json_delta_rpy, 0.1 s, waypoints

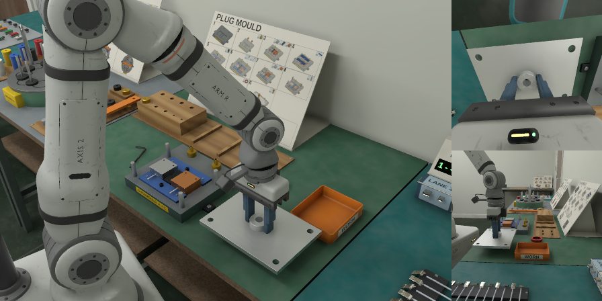R 400 -42 63, 0 0 -100, -23 97 0, 40. Camera -23 -626 729, 43 71 -56, 84 -54 -4

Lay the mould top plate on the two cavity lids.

{"arm": {"position": {"x": -16.8, "y": 75.7, "z": 44.7}, "rotation": {"roll": 0.1, "pitch": -0.2, "yaw": 0.1}, "grip": 0.27}}
